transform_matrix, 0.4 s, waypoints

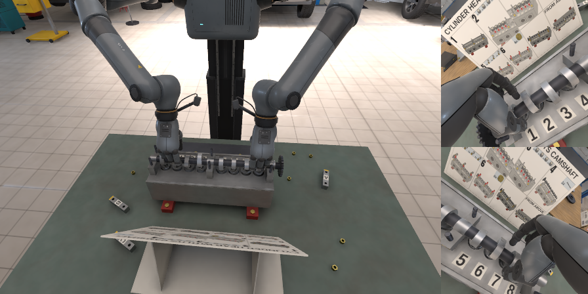R 561 -108 183, -27 1 -96, 96 0 -27, 25, tips 17 18 123, 26 75 125, 6 44 74, -13 40 66. L 561 145 178, -28 0 -96, -96 0 28, 23, tips 16 -19 124, 26 -74 125, 6 -44 74, -13 -40 67. Base. Camera 1051 86 704, -72 -8 -69, -9 100 -2
right matrix: 0.003 0.962 -0.272 0.561 1.000 -0.001 0.008 -0.108 0.008 -0.272 -0.962 0.183; gripper: 0.025; thumb: 0.017 0.018 0.123; index: 0.026 0.075 0.125; middle: 0.006 0.044 0.074; ring: -0.013 0.040 0.066
left matrix: -0.005 -0.959 -0.282 0.561 -1.000 0.004 0.004 0.145 -0.003 0.282 -0.959 0.178; gripper: 0.023; thumb: 0.016 -0.019 0.124; index: 0.026 -0.074 0.125; middle: 0.006 -0.044 0.074; ring: -0.013 -0.040 0.067
base: 0.000 0.000 0.000

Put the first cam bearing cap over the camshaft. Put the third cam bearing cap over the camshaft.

right matrix: 0.001 1.000 -0.004 0.558 1.000 -0.001 0.004 -0.136 0.004 -0.004 -1.000 0.235; gripper: 0.061; thumb: 0.016 -0.007 0.123; index: 0.028 0.099 0.125; ring: -0.013 0.041 0.066
left matrix: -0.004 -1.000 -0.020 0.558 -1.000 0.004 0.005 0.172 -0.005 0.020 -1.000 0.230; gripper: 0.060; thumb: 0.017 0.008 0.123; index: 0.029 -0.100 0.124
